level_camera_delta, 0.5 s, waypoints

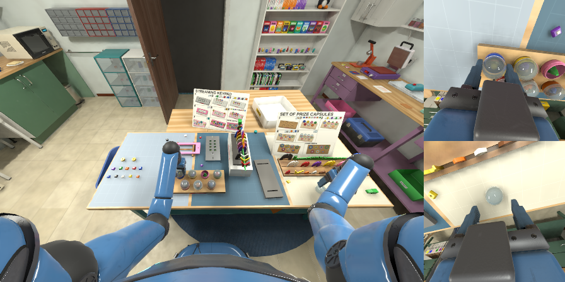R 631 734 327, 0 100 0, 100 0 -8, 73. L -192 748 412, 0 100 0, 100 0 -6, 51. Base. Head 0 49. Camera 1630, 0 75 66, 100 0 0

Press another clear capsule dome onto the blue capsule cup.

R500500500 L500505500500500500493 B500500500 E499500
